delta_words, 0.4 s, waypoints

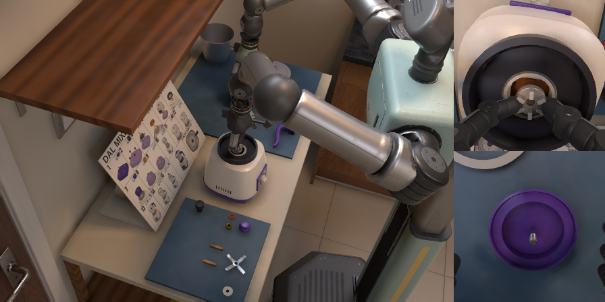R 127 1179 1439, 0 100 0, -50 0 -86, 126, tips 0 -74 145, 23 73 147, 0 73 147, -23 73 147. L 85 1116 1048, 0 100 0, -36 0 -93, 18, tips 0 20 144, 23 -92 138, 0 -16 145, -23 -92 138. Base. Camera 1291, 3 74 67, 100 -5 0

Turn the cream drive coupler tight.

R right 0t500500500i500500500m500500500r500500500 L right 0 cw 50 close 15t500488496i500508505m500515495r500508505 B500500500
